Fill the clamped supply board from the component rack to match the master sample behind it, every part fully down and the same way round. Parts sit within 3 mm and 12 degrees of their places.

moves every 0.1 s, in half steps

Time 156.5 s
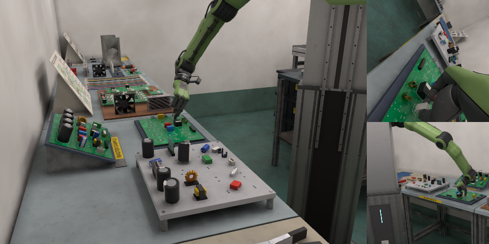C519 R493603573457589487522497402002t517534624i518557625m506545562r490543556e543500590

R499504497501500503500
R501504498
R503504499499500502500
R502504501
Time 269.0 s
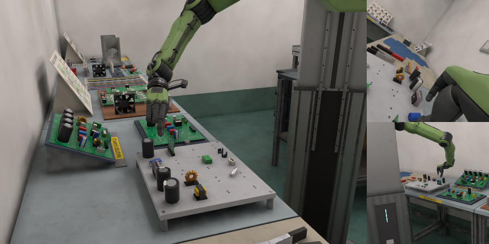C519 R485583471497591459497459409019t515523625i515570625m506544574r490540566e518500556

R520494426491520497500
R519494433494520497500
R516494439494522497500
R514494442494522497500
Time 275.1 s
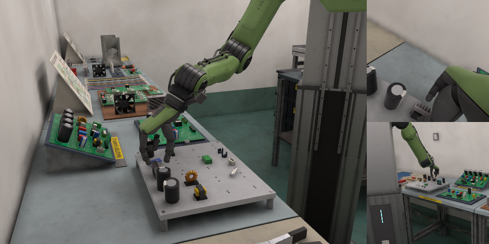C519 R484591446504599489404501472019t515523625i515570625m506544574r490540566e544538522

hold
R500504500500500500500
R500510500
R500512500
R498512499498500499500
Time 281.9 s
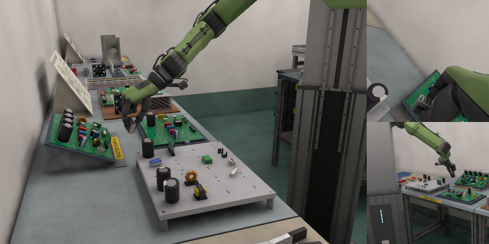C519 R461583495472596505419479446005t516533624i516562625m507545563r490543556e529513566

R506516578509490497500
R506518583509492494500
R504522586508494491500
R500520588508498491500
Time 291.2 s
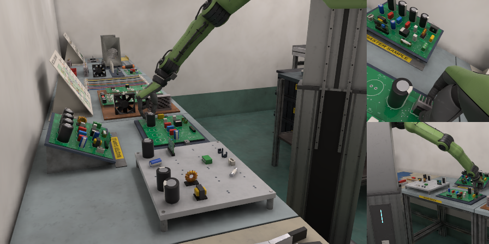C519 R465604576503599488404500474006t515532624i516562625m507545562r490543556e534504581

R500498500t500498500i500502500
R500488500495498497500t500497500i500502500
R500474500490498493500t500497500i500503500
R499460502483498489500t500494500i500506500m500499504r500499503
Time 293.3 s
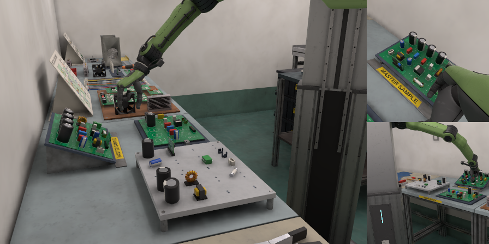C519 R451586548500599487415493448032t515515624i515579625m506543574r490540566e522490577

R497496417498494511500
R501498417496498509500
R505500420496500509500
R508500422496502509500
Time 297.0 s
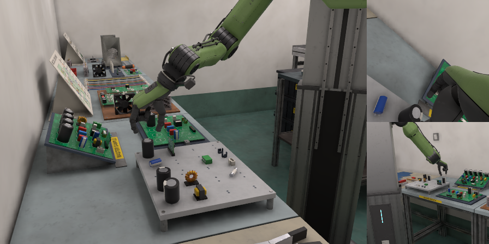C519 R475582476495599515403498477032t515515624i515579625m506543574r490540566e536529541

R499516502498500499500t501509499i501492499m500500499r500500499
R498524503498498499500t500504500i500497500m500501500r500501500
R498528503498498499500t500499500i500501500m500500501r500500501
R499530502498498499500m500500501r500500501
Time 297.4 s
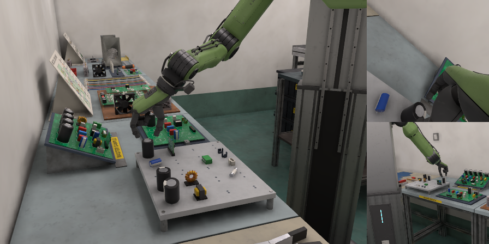C519 R475586477495599514403499477025t515519624i515575625m506544574r490540566e537530541

R499530502498498499500
R499526502498498499500
R499522502498498499500
R501516503
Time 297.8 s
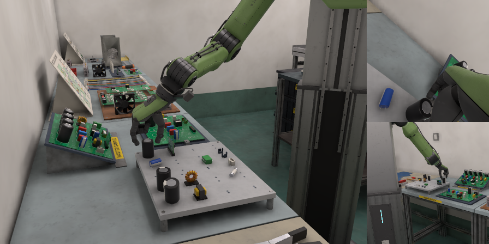C519 R474592477496599513403500475028t515517624i515577625m506543574r490540566e539531540

R501512503
hold
R500502500500500500500
hold
hold
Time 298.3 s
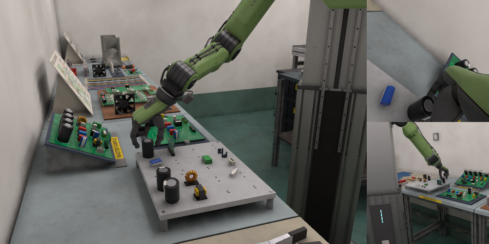C519 R474593477497599513403500475028t515517624i515577625m506543574r490540566e539531540

R502498497t500505500i500496500
hold
R502500497t500505500i500496500
Rt500504500i500496500
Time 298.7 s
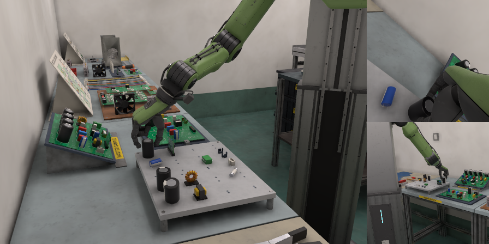C519 R475593477497599513403500475021t515522624i515573625m506543574r490540566e539532540

Ri500496500
Rt500503500i500496500
Rt500498500i500499500
R500500500500500500500t500506499i500494499m500500499r500500499
Rt501514497i501487497m500500497r500500497
Rt501520495i502481495
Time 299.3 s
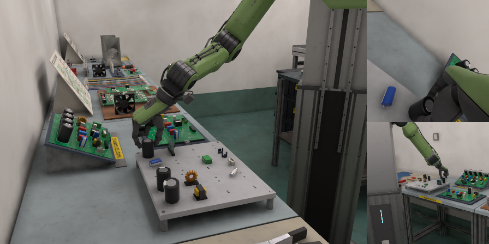C519 R475593477497599513403500475017t515525624i515569625m506543572r490540564e539532540

Rm500500497r500500497
Rt502519495i503481495m500500497r500500497
Rm500500497r500500497
Rm500500497r500500497
Rm500500497r500500497
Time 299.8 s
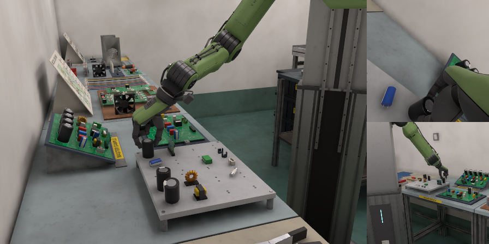C519 R475593477497599513403500475017t515525624i516569625m506543568r490540560e539532540

hold
R501498498m500500497r500501498
R501488498502500501500
R502476501503500502500
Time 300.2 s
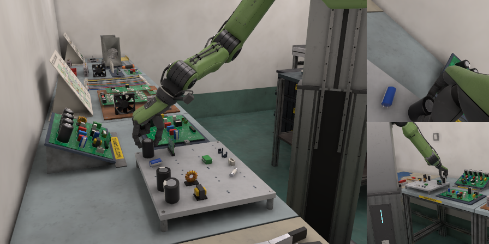C519 R475593477497599513403500475017t515525624i516569625m506544565r490541557e539531540

R496466517504500505500m500501498r500501499
R495462533505502508500
R492474552503502509500
R492490567501502510500r499501499
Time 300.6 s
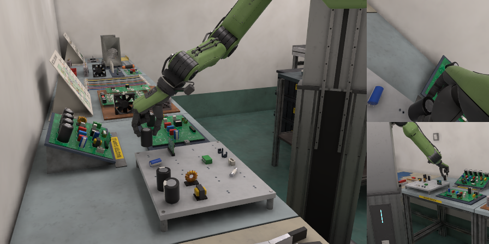C519 R474586483492598516403496476017t515525624i516569625m506544563r490542557e536528547

R494510575499500509500
R495520578496500507500
R492526578
R487526578496500502500
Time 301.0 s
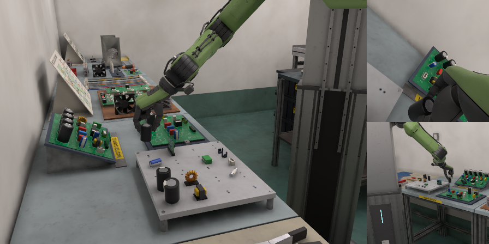C519 R472589499487598514403490476017t515525624i516569625m506544563r489543556e535521562

R485520578496500502500
R482514582496500502500
R482508579497498501500
R484504576
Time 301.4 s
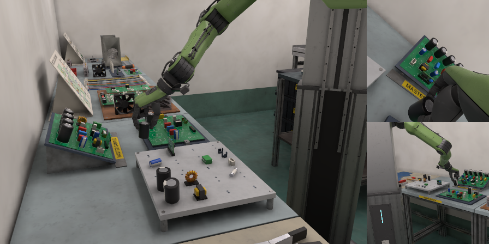C519 R468593515485598511404488476017t515525624i516569625m506544563r489543556e532510572

R487498568498498499500
R488494562499498497500
R494492561502498497500
R502496563503498495500
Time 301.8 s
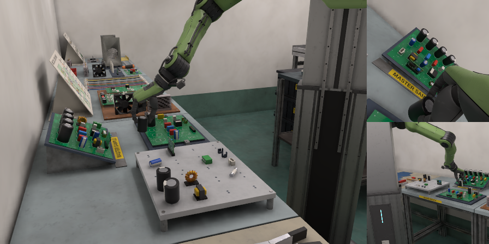C519 R465592529486598510404489474017t515525624i516569625m506544563r489543556e527498577

R514504566504500491500
R524510569503500488500
R531516563503502488500
R529518557502504489500
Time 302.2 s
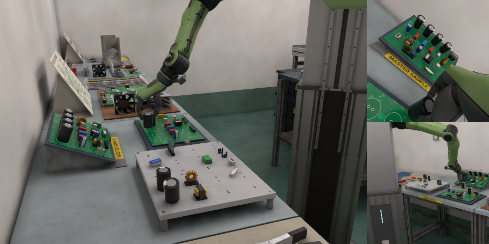C519 R470594543493599513403497474017t515525624i516569625m506544563r489543556e525489580

R524514544503504492500
R515508531502502494500
R507504514
hold
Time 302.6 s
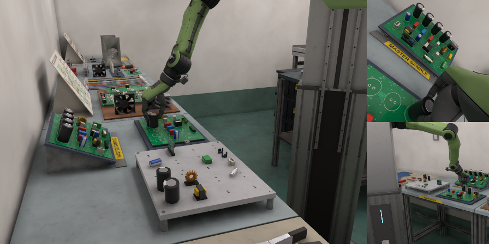C519 R473596549498599513403501476017t515525624i516569625m506544563r489543556e525488582

R502500501
hold
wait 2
R500500500
R500502500t503520495m500501500
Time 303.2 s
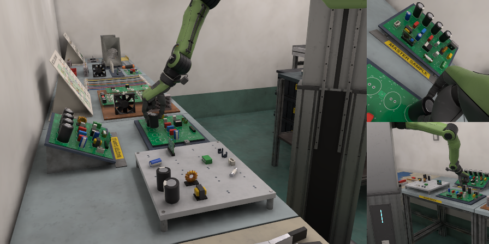C519 R473597550498599513403501476017t515525624i516569625m506545563r489543556e525488582

R500504500
R501504498
R501504498
hold
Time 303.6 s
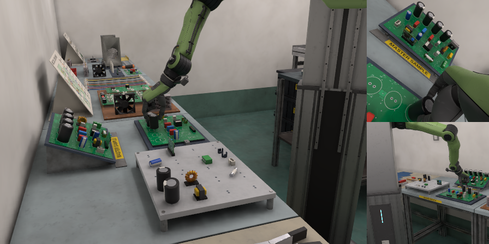C519 R473598550498599513403501476017t516525624i516569625m506545563r489543556e526490582

R500500500500500500500
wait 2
R500500500
R498504499
R498506499
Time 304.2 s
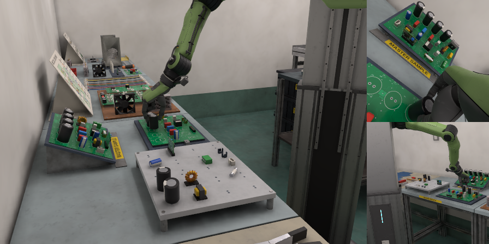C519 R473598550498599513403501476017t516525624i516569625m506545563r489543556e527490583

R499504502502500501500
R500502500
R501502498500500500500
R501504498
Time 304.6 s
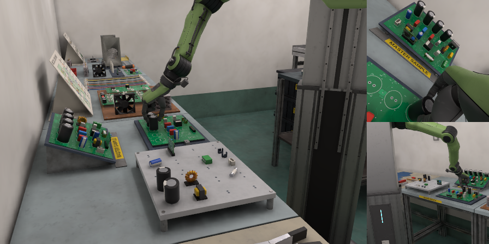C519 R473599550497599514403501476017t516525624i516569625m506545563r489543556e528492583

R500504500
R500504500
R500504500
R500504500
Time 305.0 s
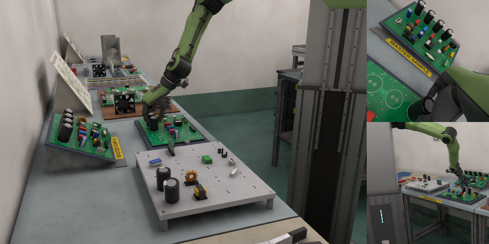C519 R473600550497599513403501475017t516525624i516569625m506545563r489543556e529493583

hold
R500500500
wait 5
R500500500500500500500
hold
hold
R500502500
hold
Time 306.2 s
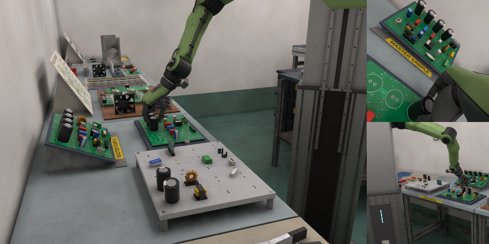C519 R473600550497599513403500475017t516525624i516569625m506545563r489543556e529494583

R500504500
hold
R500500500
hold
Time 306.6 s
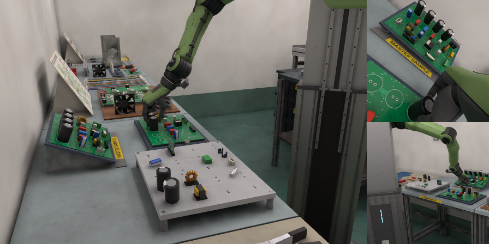C519 R473600550497599513403500475017t516525624i516569625m506545563r489543556e529494583

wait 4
Rt501518495i502482495
Rt501509498i501491498
R500500500t500499500i500501500
R500498500t500498500i500502500
R500496500t500498500i500503500
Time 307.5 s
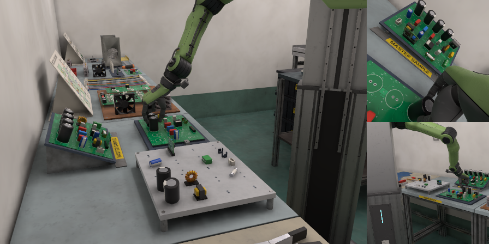C519 R473600550497599513403500475020t516523624i516571625m506545563r489543556e529493583

R500492500t500497500i500503500
R500484500t500493500i500506500m500499503r500499503
R498478499503500499500m500498507r501498506
R501478498m500498507r501497507
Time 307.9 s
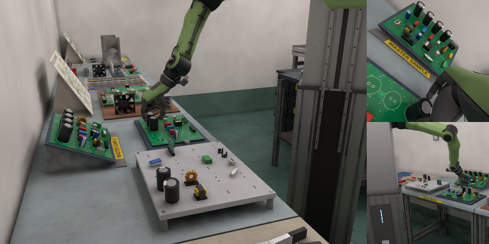C519 R473597550497599514403501475028t516517624i516576625m506544566r490542559e526489582

R501486498t499499500m500499507r500499506
R501494498502500501500m500500505r500500504
Rr500500503
hold
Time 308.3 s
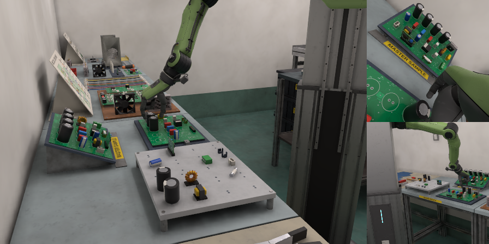C519 R473595549497599515403501476029t515516624i516577625m506543573r490540565e524487581

R502498501
R502492501e500490500
R500482500e500482500
R500478500e502478501
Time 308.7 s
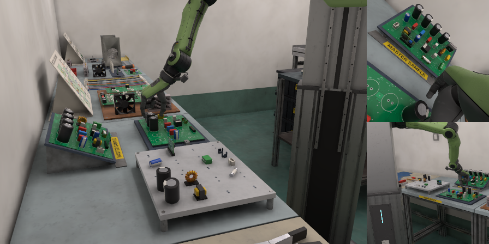C519 R473593550497599515403501476029t515516624i516577625m506543574r490540566e524485581

R500484500
hold
hold
hold
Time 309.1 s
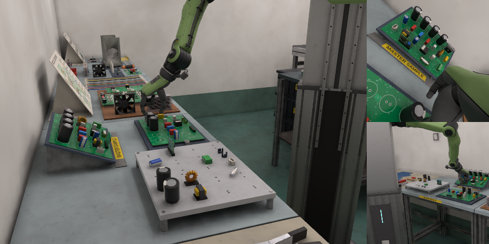C519 R473592550497599515403501476029t515516624i516577625m506543574r490540566e524483581

hold
R500496478497498501500t500499500i499501500
R495494456493494503500
R492490432492492505500
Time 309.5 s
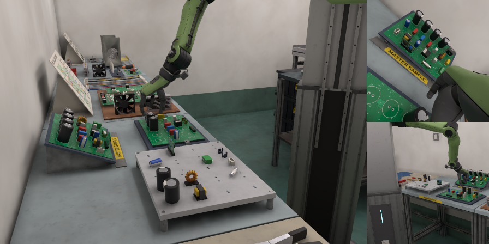C519 R472591545496599513404500474030t515516624i515578625m506543574r490540566e524484581

R490488420491490506500
R491488411490488508500
R491488411490488508500
R492488414490490508500
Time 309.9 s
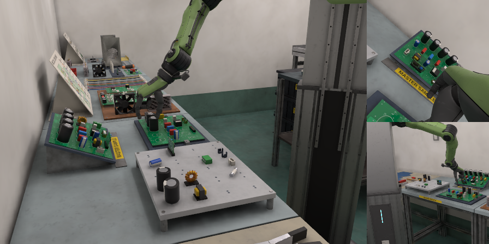C519 R470589528490599506406493466031t515515624i515578625m506543574r490540566e525491579

R494490415490492508500
R499496418493492507500
R500500423494492506500
R502504425495494504500
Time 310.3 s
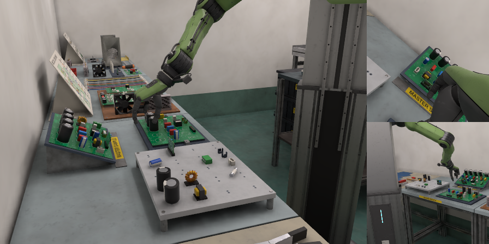C519 R470588511486599501409487462031t515515624i515578625m506543574r490540566e529502575

R503506426497494505500
R506508425
R510508423499494502500
R515508419500492500500
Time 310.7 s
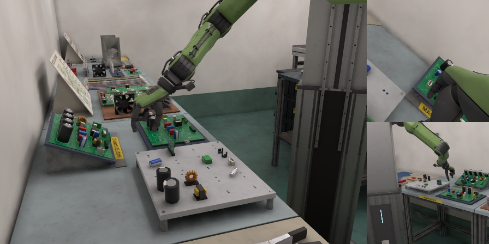C519 R471589495484599498410484458031t515515624i515578625m506543574r490540566e535515565

R518506418503492499500
R517504416503492499500
R515502412503490499500
R515498407504490498500
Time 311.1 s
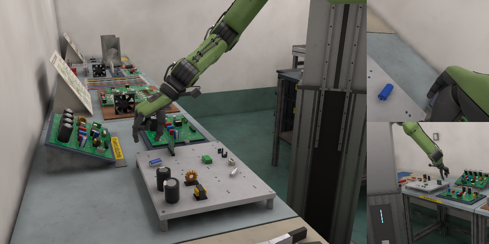C519 R474590477484599499413486453031t515515624i515578625m506543574r490540566e540526551

R516494406504488498500
R517490408506488499500
R519484412507486497500
R521480413508484498500
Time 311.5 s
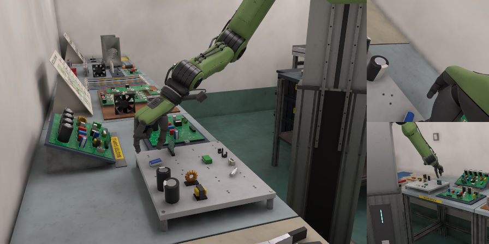C519 R478588458485599502418489444031t515515624i515578625m506543574r490540566e543531534

R524478415508482498500
R530476414508482498500
R533476416509480497500
R534482422509480497500
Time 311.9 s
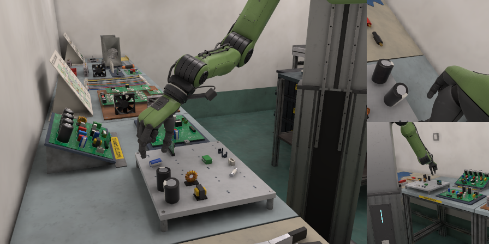C519 R484584441487599507426495433031t515515624i515578625m506543574r490540566e545532518

R531492434508482495500
R527498451506488494500
R521500468505492496500
R513500484501494498500
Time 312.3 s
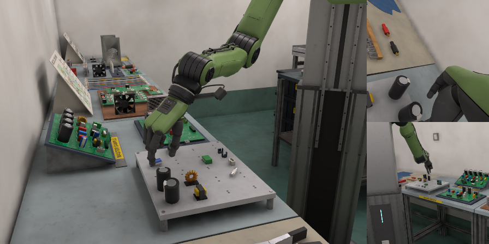C519 R489583430489599511433500426031t515515624i515578625m506543574r490540566e547531508

R505500496500498500500
hold
hold
R498506499t500501500i500499500
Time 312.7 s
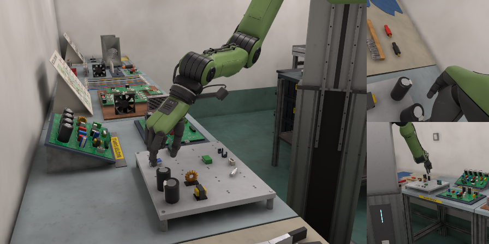C519 R490583430489599511433500425031t515515624i515578625m506543574r490540566e548531507

R497514501t501506500i501494500m500500499r500500499
R497520501500498500500t500501500i500499500m500500501r500501500
R496524502r500500501
R499526502500498500500i500502500m500500501r500500501
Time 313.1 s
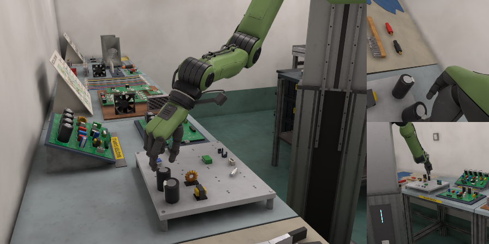C519 R489587430489599511434501425027t515517624i515576625m506543574r490540566e548531507

R499526502500498500500
R499524502
R497520501500498500500
R497514501
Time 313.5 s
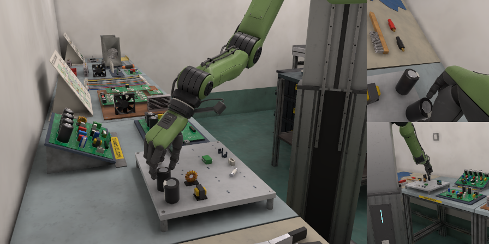C519 R489592430489599511435501424029t515516624i515577625m506543574r490540566e548531506

R499508502
hold
R502502501
hold
hold
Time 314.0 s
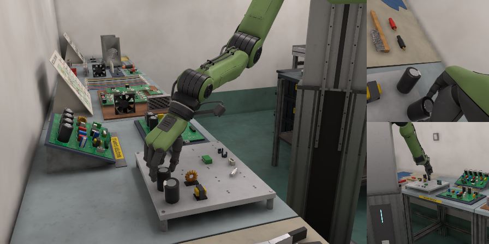C519 R489593430488599511435501424029t515516624i515577625m506543574r490540566e548531506

R501500498t500505500i500496500
Ri500495500
R501498498t500505500i500495500
R501500498t500504500i500495500
